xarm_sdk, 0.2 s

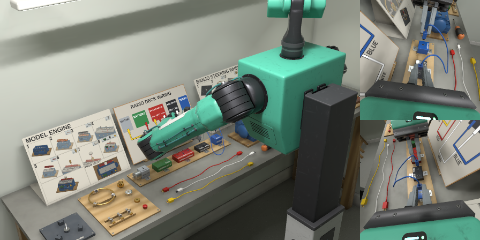R 614 -177 101, 0 76 -65, 100 1 1, 12. L 612 -46 85, 1 -75 -66, -100 -2 0, 12. Base. Camera -846 1153 1202, 70 -53 -48, -61 -79 -3
right.set_servo_cartesian([613.8, -177.2, 101.2, 179.4, -49.3, 90.8])
right.set_gripper_position(91)
left.set_servo_cartesian([612.4, -46.1, 84.9, -179.7, -48.5, -89.3])
left.set_gripper_position(91)
base.move(0.0, 0.0, 0.0)

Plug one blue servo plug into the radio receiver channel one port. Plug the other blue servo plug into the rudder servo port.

right.set_servo_cartesian([614.5, -176.9, 98.2, 179.4, -49.1, 90.7])
right.set_gripper_position(0)
left.set_servo_cartesian([612.7, -45.1, 80.7, -179.6, -48.5, -89.3])
left.set_gripper_position(0)
